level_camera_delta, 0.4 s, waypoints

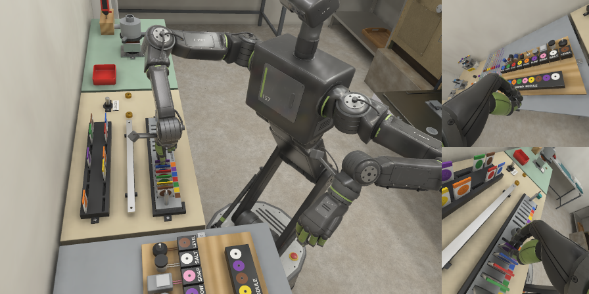R -119 877 876, 3 99 -10, -23 10 97, 2, tips 15 37 125, 24 54 125, 6 54 125, -10 41 62, -22 40 56. L 274 740 503, -1 100 0, 75 1 66, 0, tips 15 -42 124, 24 -50 125, 6 -50 125, -10 -42 60, -22 -40 55. Base. Camera 947, 6 67 74, 100 -9 0

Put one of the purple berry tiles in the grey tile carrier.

R501499499500500500498t500502500i500499500m500499499r500500501l500500502 L500500499t500498499i499501500m500501499r500500499l501501499 B500500500
